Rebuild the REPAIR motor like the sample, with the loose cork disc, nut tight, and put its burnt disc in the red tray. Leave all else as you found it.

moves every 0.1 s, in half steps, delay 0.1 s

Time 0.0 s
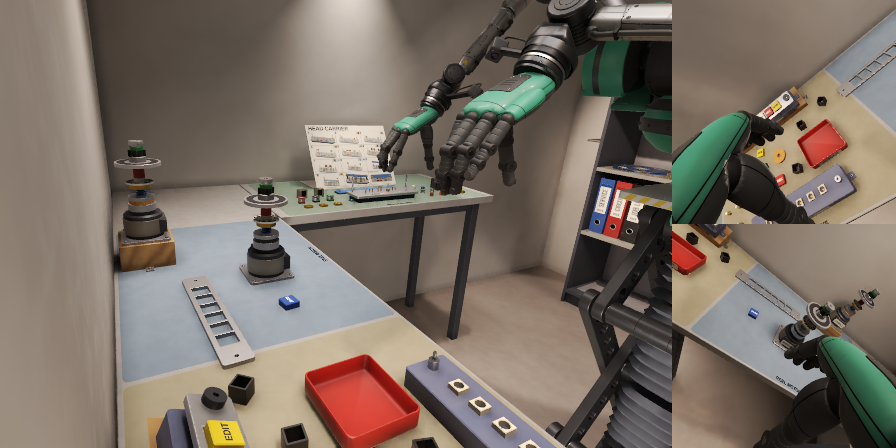C518 R543537483500600500410500456096t515488623i521606624m504606625r487607622l472604602e620428512 L547523380500600500590500544096t515512623i521394624m504394625r487393622l472396602e623482324

hold
B501498500
B502492500
B504483501
B506474502
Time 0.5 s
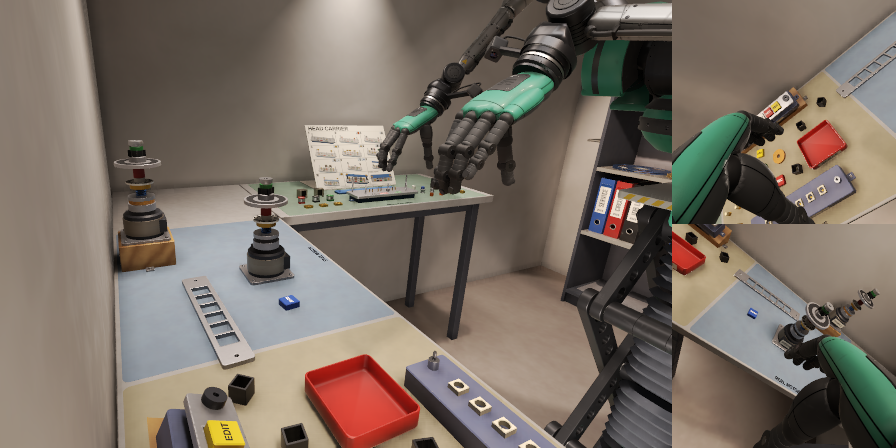C518 R542536484499600501410500456096t515488623i521606624m504606625r487607622l472604602e618428514 L546523381500600501590500544096t515512623i521394624m504394625r487393622l472396602e622482326

B509465502
B511458502
B513451502
B514446503
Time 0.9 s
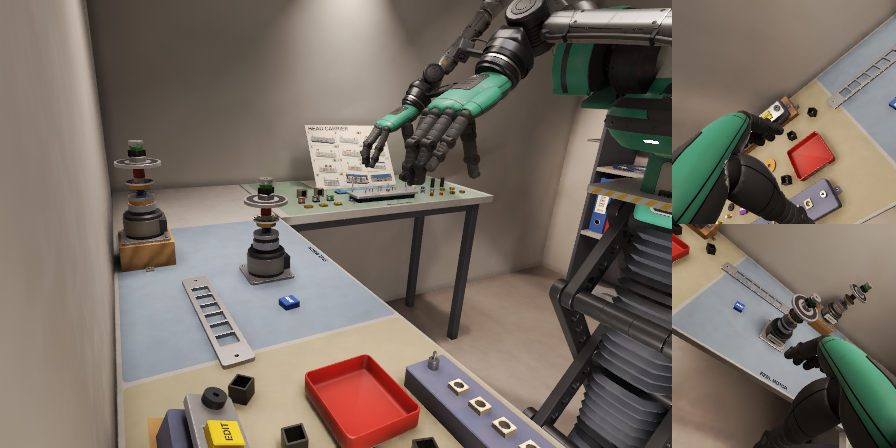C518 R530536497499600500410500455096t515488623i521606624m504606625r487607622l472604602e607428527 L535523394500600500590500544096t515512623i521394624m504394625r487393622l472396602e611482338

B515441503
B516438503
B517435503
B518433504
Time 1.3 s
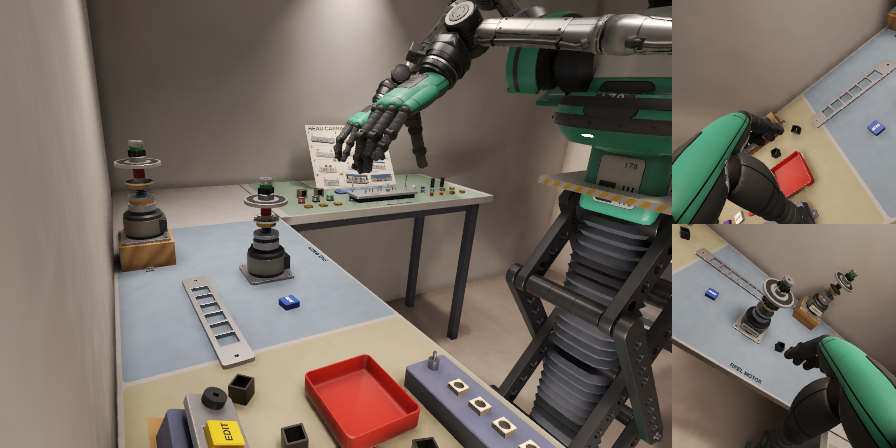C518 R513536515499600500411500455096t515488623i521606624m504606625r487607622l472604602e589428546 L518523412500600500589500545096t515512623i521394624m504394625r487393622l472396602e595482357

B518433504
B517434503
B516437503
L502498499 B515441503
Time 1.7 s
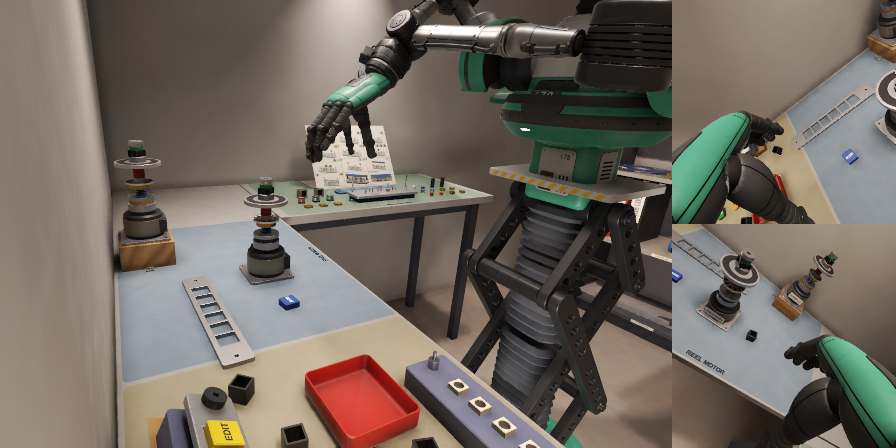C518 R493537535500600500411500454096t515488623i521606624m504606625r487607622l472604602e570428566 L499523432500600500589500546096t515512623i521394624m504394625r487393622l472396602e578482377

B514446503
B513451502
B511458502
B509465502
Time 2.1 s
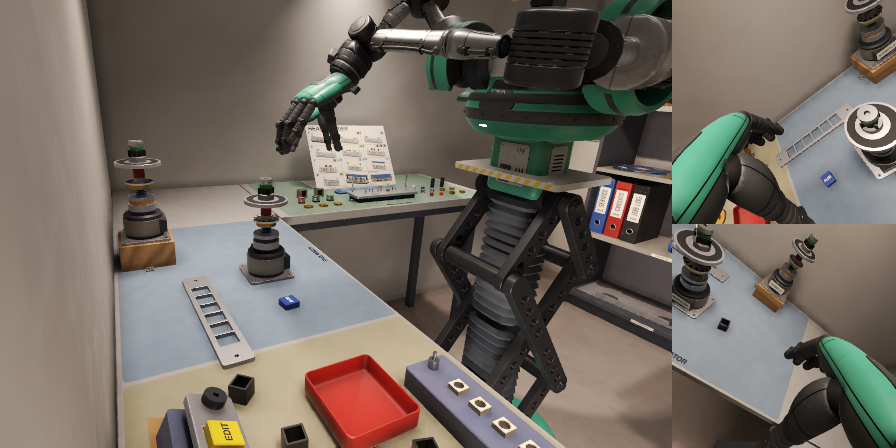C518 R479537550500600500412500453096t515488623i521606624m504606625r487607622l472604602e555428581 L486523447500600500589500547096t515512623i521394624m504394625r487393622l472396602e564482393

B507473502
B505482501
B502491500
hold
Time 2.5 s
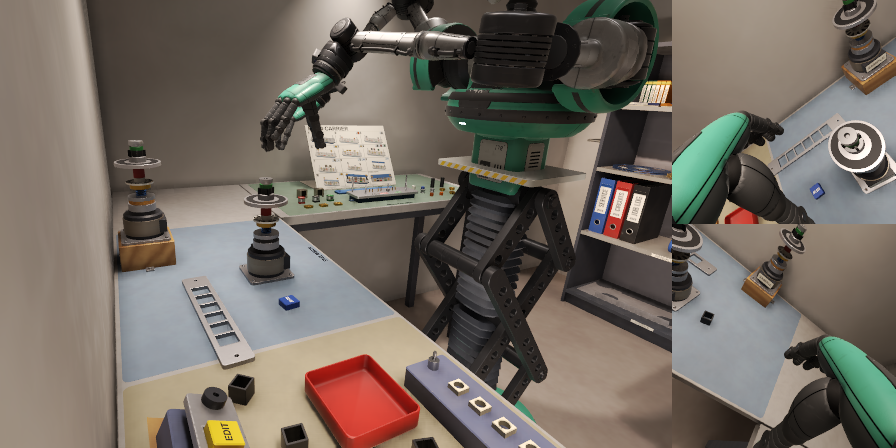C518 R472537556500600500412500453096t515488623i521606624m504606625r487607622l472604602e549428587 L480523453500600500588500547096t515512623i521394624m504394625r487393622l472396602e559482399

hold
hold
hold
hold
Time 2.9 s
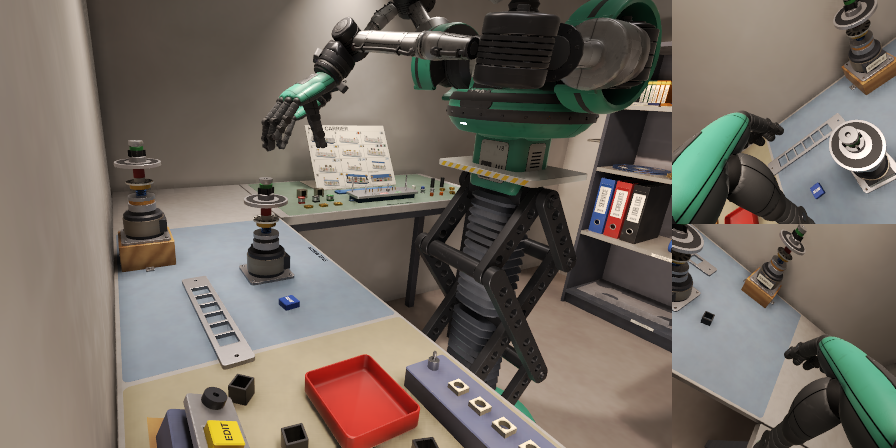C518 R473536555499600500412500453096t515488623i521606624m504606625r487607622l472604602e549428587 L481523452500600500588500547096t515512623i521394624m504394625r487393622l472396602e559482399

hold
hold
hold
hold
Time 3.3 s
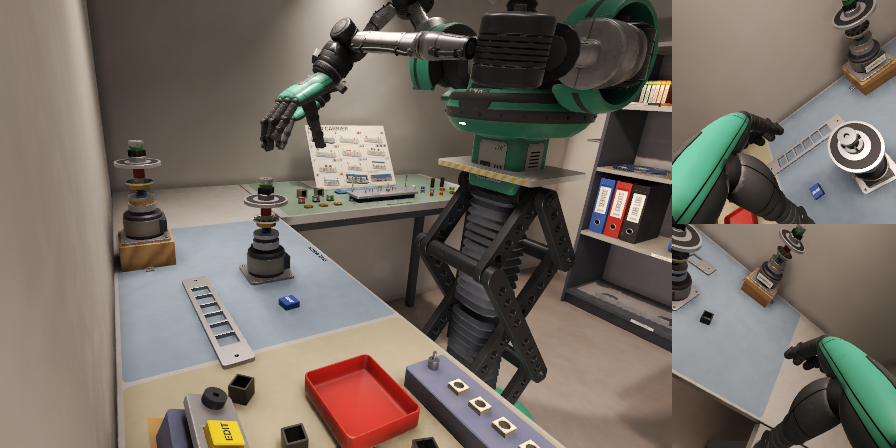C518 R473537556500600500412500453096t515488623i521606624m504606625r487607622l472604602e549428587 L480523452500600500588500547096t515512623i521394624m504394625r487393622l472396602e559482399

hold
Ri501500500r500487501l500497502
Ri502500500m501500500r500460494l502476507
Rm502500500r502439468l506444494
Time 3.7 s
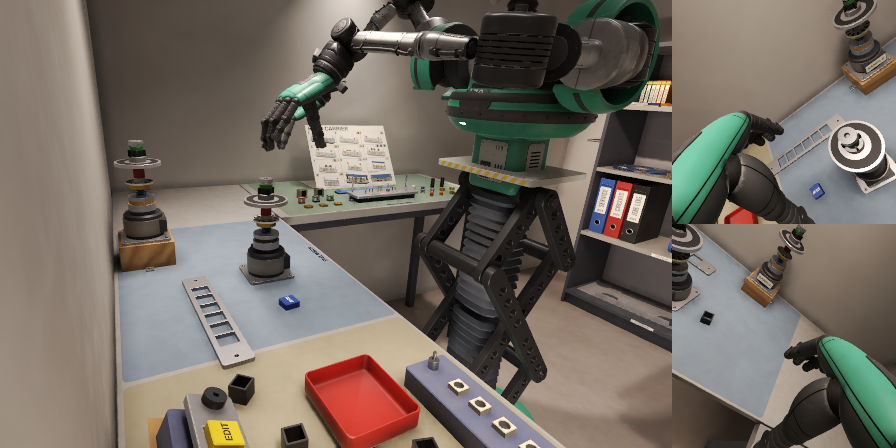C518 R473537555500600500412500453096t515488623i522605624m504606625r487590622l472598606e549428587 L480523452500600500588500547096t515512623i521394624m504394625r487393622l472396602e559482399

Ri502500500m502500500r503449451l507439465
Rr502475453l504462454
Rr501495474l501490464
Rr500500490l500500488
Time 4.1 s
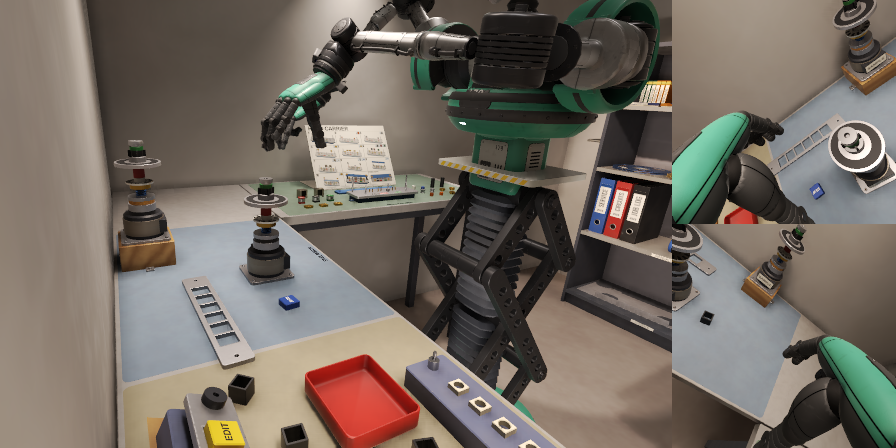C518 R473537555500600500412500453096t515488623i524605624m506606625r490540569l478538565e549428587 L480523452500600500588500547096t515512623i521394624m504394625r487393622l472396602e559482399

Rt500501500i500497501m500499500l501501495
Rt500506501i500490501m500493500 L505502489501498502500
Rt500511501i500486501m500488500 L511506474505496504500
Rt500515501i500488500m500488500 L521514452511494507500
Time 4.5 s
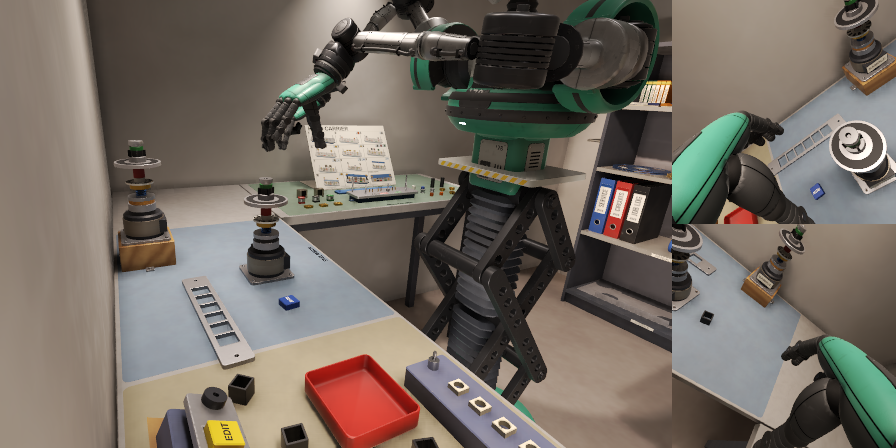C518 R473537556500600500412500453089t515494624i524595626m506600625r490540566l479539560e549428587 L481524450499600501588500548096t515512623i521394624m504394625r487393622l472396602e560483396

Rt500513500i500490500m500488500 L531518432516492511500
Rt500512500i500489500m500488500 L538524413519488514500
Rt500513500i500489500m500488500 L542524406521486514500
Rt500512500i500490500m500488500 L543528404523486515500
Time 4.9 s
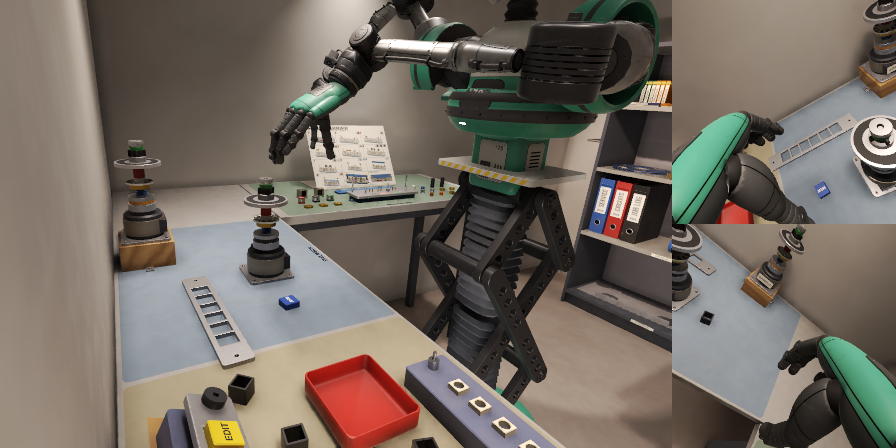C518 R473537555500600500412500453058t515510624i524582626m506584625r490540566l479539560e549428587 L488528435490599513584502555096t515512623i521394624m504394625r487393622l472396602e575488382

Ri500498500m500497500r500500499l500500499 L543528404523488515500
Rt500498500i500499500m500499500 L543528404521488516500
Rt500501500i500498500m500497500 L543526404521486516500
Rt501513498i499491499m500492498l500500499 L541526410521486514500
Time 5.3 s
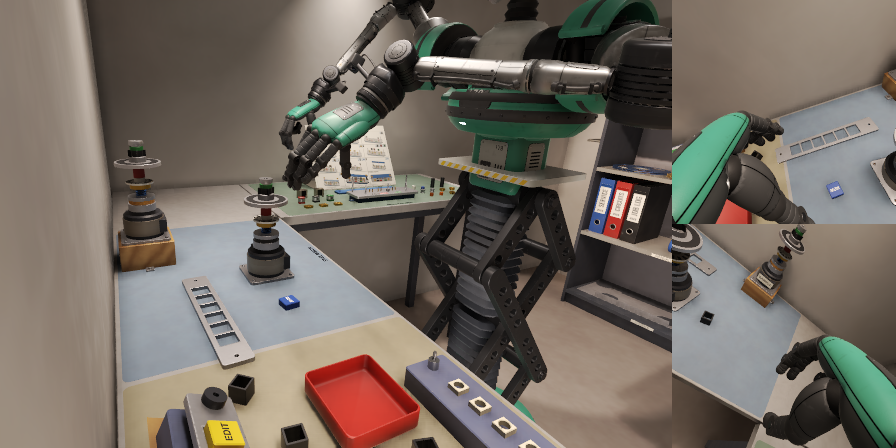C518 R473537555500600500412500453048t515515624i524578626m506579625r490540565l479539559e549428587 L496533416477594526578502562096t515512623i521394624m504394625r487393622l472396602e598492370

Rt500499500i500499500m500499500l501500500 L540524415520488512500
Rt500499500i500501500m500499500r500500501 L531520434516490511500
Rt499495501i500503500l500500501 L521514452511494507500
L511508476505496504500
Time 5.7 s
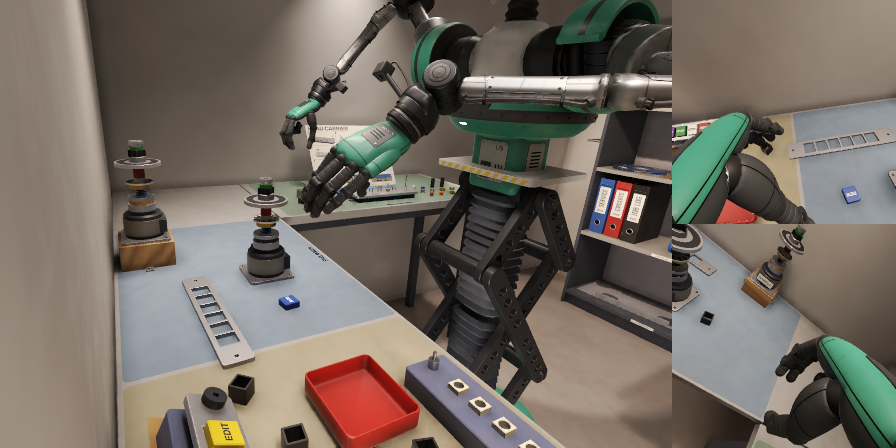C518 R473537555500600500412500453043t515518624i524575625m506576625r490540566l479539559e549428587 L502537403468588535574500567096t515512623i521394624m504394625r487393622l472396602e614492367

L503502488
hold
L500500500500500500500
hold
hold
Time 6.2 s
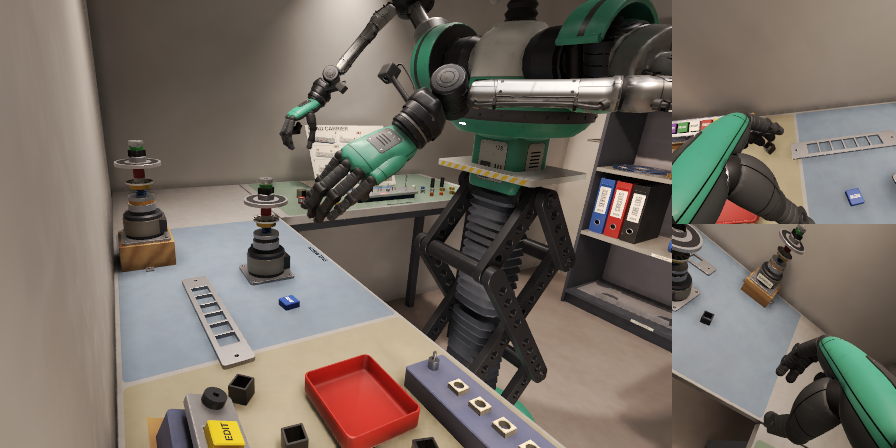C518 R473537555500600500412500453043t515518625i523575625m506575625r490540566l478539560e549428587 L503538401467587535573500568096t515512623i521394624m504394625r487393622l472396602e616492367

hold
R497500497498500501500
R491500489493502504500
R481500478488506507500
R474498468481508509500
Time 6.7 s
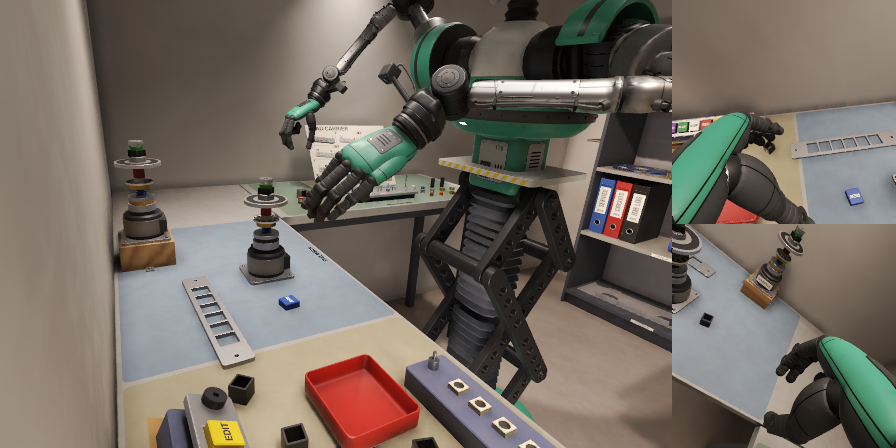C518 R472537554498600497411497454043t515518625i523575625m506575625r490540566l478539560e548430589 L503538401467587535573500568096t515512623i521394624m504394625r487393622l472396602e616492367

R464498457476510512500
R458496449471512515500
R451496443469516516500e485570541
R446494438467520516500e481584540
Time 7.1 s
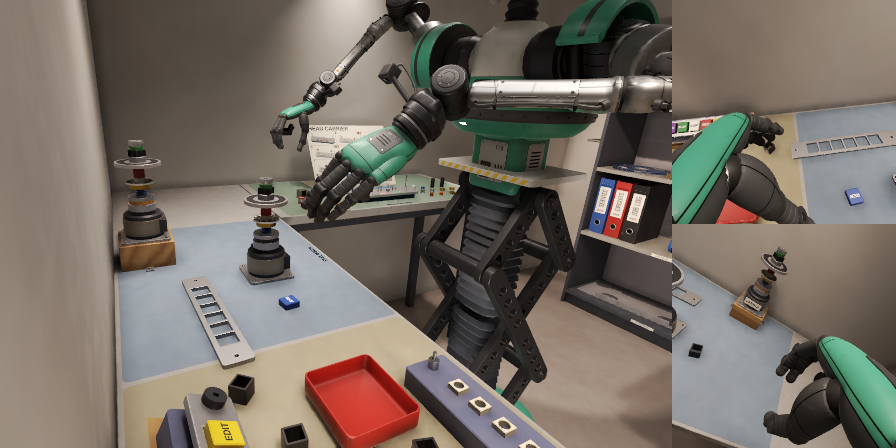C518 R464536544489597480409482463043t515518625i523575625m506575625r490540566l478539560e546441596 L503538401467587535573500568096t515512623i521394624m504394625r487393622l472396602e616492367

R444496431467522514500e472594536
R444496423468522510500e465600528
R446496417472522505500e458606518
R452498410477520500500e449608503
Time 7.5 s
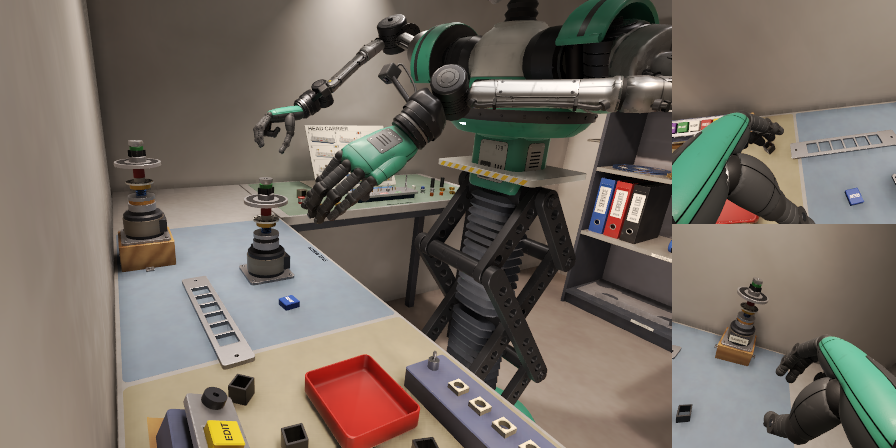C518 R452535529477589462407468482042t515518625i523575625m506575625r490540566l478539560e539461602 L503538401467587535573500568096t515512623i521394624m504394625r487393622l472396602e616492367

R460498402482516497500e443606489
R471500395489512493500
R481498387499506489500
R492496384508500486500e428580445
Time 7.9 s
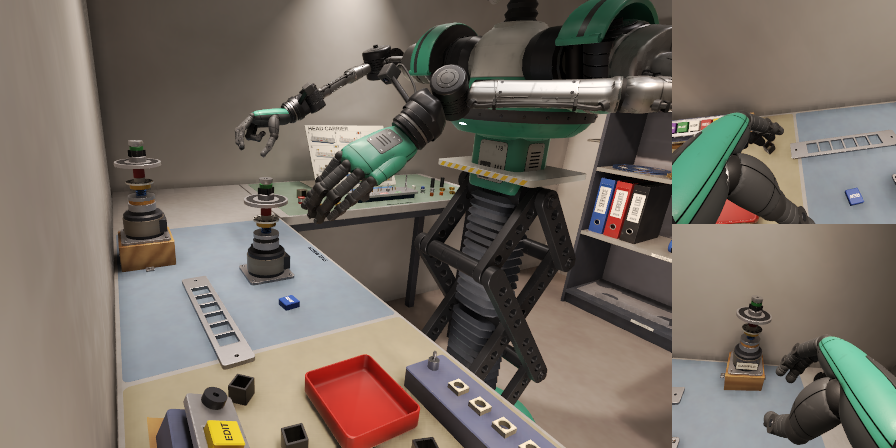C518 R445535509476586455405471495042t515518625i523575625m506575625r490540566l478539560e527481597 L503538401467588535573500568096t515512623i521394624m504394625r487393622l472396602e616492367

R506490386516492486500e427564432
R518482389524486488500e427542424
R530480398530480488500
R538474407534476491500
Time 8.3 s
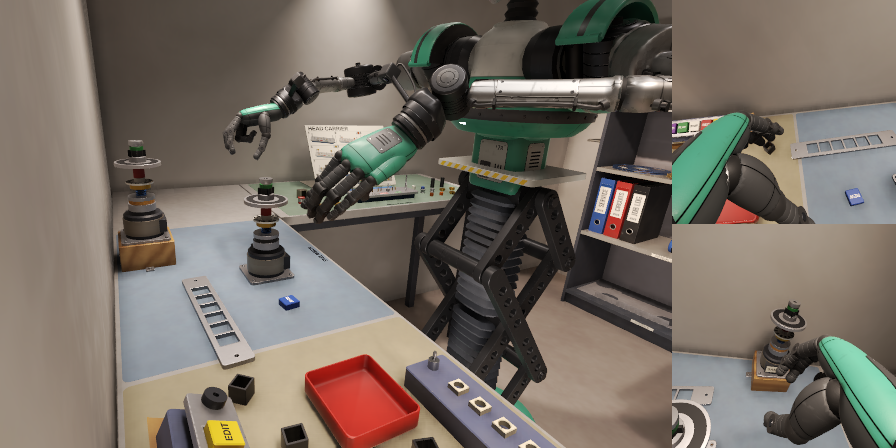C518 R447533486487593465403481486042t515518625i523575625m506575625r490540566l478539560e512491582 L503538401467588535573500568096t515512623i521394624m504394625r487393622l472396602e616492367

R542472420536472491500
R545470434533472492500e455496430
R544468446531474494500
R538472459526476497500
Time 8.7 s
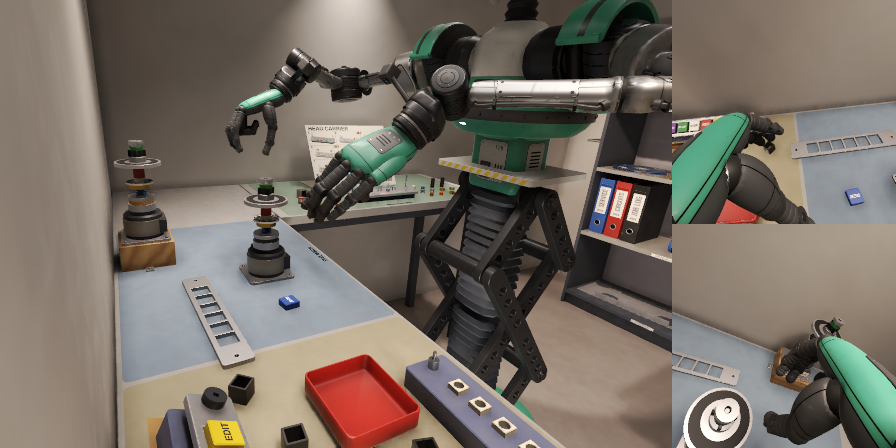C518 R456528471498599487407493465042t515518625i523575625m506575625r490540566l478539560e503492567 L503538401467588535573500568096t515512623i521394624m504394625r487393622l472396602e616492367

R531478469519480497500
R522484481513486497500
R513490491506494500500
hold
